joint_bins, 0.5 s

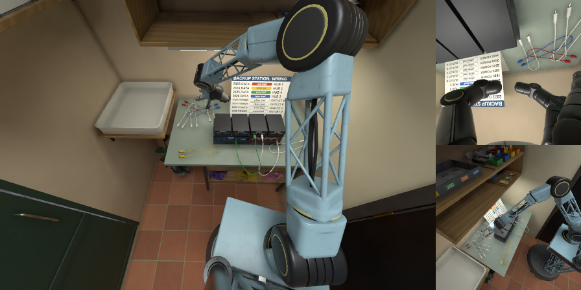R joints -19 38 30 98 -67 45 2, 727 437 269, 53 -6 -85, 6 100 -3, 23, tips 0 -24 158, 30 124 157, 0 22 160, -30 119 162. Torso joints 598. Base. Camera 7 224 896, 53 16 -83, 28 -96 0

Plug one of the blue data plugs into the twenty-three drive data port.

104 184 107 56 122 146 182 39 128 128 128 128 128 128 128 128 128 128 128 128 128 128 128 128
